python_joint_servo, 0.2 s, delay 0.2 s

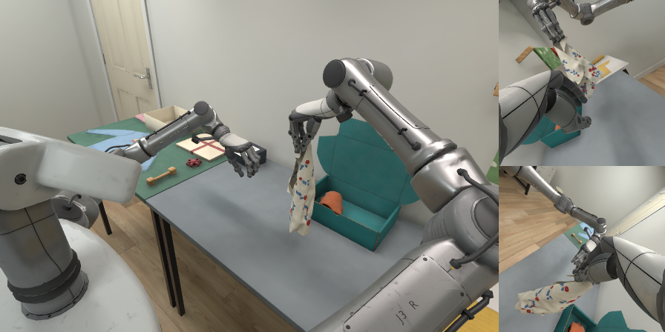R joints 100 43 -57 86 120 -70 -31, 634 40 388, 12 12 -99, -15 98 10, 0, tips 18 48 135, 27 55 136, 7 55 137, -12 47 130. L joints 51 60 -22 88 123 -78 -52, 656 260 203, 4 -42 -91, -7 90 -42, 29, tips 15 -28 134, 24 -73 135, 7 -74 135, -12 -74 132. Torso joints 641. Base. Camera 52 -313 724, 63 58 -51, 68 -73 1
right.servo_j([1.738, 0.756, -0.991, 1.508, 2.096, -1.229, -0.547])
right.gripper.move(0.000)
right.move_thumb(0.018, 0.048, 0.135)
right.move_index(0.027, 0.055, 0.136)
right.move_middle(0.007, 0.055, 0.137)
right.move_ring(-0.012, 0.047, 0.130)
left.servo_j([0.882, 1.038, -0.384, 1.531, 2.152, -1.365, -0.912])
left.gripper.move(0.029)
left.move_thumb(0.015, -0.028, 0.134)
left.move_index(0.024, -0.073, 0.135)
left.move_middle(0.007, -0.074, 0.135)
left.move_ring(-0.012, -0.074, 0.132)
torso.move(0.641)
base.move(0.000, 0.000, 0.000)

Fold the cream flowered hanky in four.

right.move_thumb(0.022, 0.083, 0.118)
right.move_index(0.020, 0.035, 0.127)
right.move_middle(0.006, 0.043, 0.130)
right.move_ring(-0.012, 0.047, 0.129)
left.move_index(0.025, -0.073, 0.136)
